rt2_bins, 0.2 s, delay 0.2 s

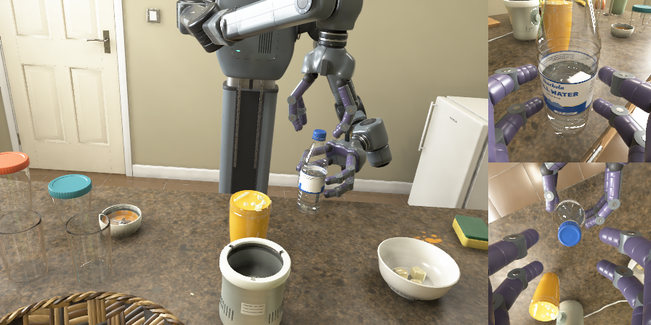R 709 153 238, 0 0 -100, 36 93 0, 69, tips 22 -44 176, 22 44 176, -22 44 176, -22 -44 176. L 682 169 81, 68 -68 -27, -71 -70 -1, 69, tips 22 42 176, 22 -46 176, -22 -43 176, -22 40 176. Camera 1575 -28 530, -91 1 -42, -2 100 6

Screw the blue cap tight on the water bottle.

0 124 109 139 132 115 138 138 128 128 128 128 128 128 128 128 128 128 128 128 123 133 130 128 128 128 105 128 128 128 128 129 128 128 128 128 128 128 128
